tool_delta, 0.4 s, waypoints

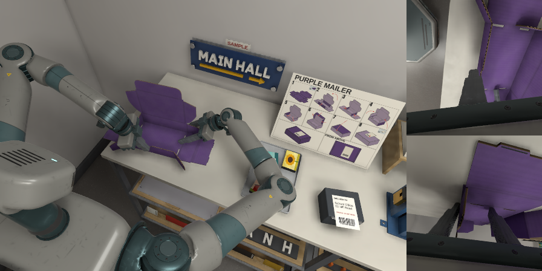R -83 906 698, -77 62 14, -20 -2 -98, 68. L -231 850 586, 25 96 16, 2 -17 99, 0. Base. Camera 924, 1 79 61, 100 -1 0

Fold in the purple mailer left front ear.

R511505512499504498499 L595500497533496466500 B500500500
